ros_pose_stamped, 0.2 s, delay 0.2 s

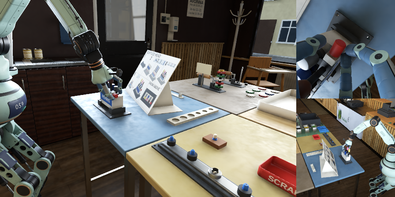R 538 -132 99, 33 24 -91, -77 -50 -41, 23, tips 0 -41 147, 7 4 147, -8 5 147. Base. Camera 643 -948 378, 6 94 -33, 100 -5 4
pose: {position: {x: 0.5379, y: -0.1318, z: 0.0987}, orientation: {x: -0.860, y: 0.465, z: -0.091, w: 0.190}}
gripper: {position: 0.0229}
thumb: {thumb_x: 0.0000, thumb_y: -0.0406, thumb_z: 0.1469}
index: {index_x: 0.0074, index_y: 0.0041, index_z: 0.1466}
middle: {middle_x: -0.0078, middle_y: 0.0052, middle_z: 0.1473}
base: {forward: 0.0000, left: 0.0000, turn_left: 0.000}

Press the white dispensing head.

pose: {position: {x: 0.5514, y: -0.1584, z: 0.1059}, orientation: {x: -0.860, y: 0.465, z: -0.091, w: 0.190}}
gripper: {position: 0.0808}
thumb: {thumb_x: 0.0000, thumb_y: -0.0484, thumb_z: 0.1468}
index: {index_x: 0.0414, index_y: 0.0243, index_z: 0.1467}
middle: {middle_x: -0.0425, middle_y: 0.0247, middle_z: 0.1461}
base: {forward: -0.0001, left: 0.0002, turn_left: 0.000}
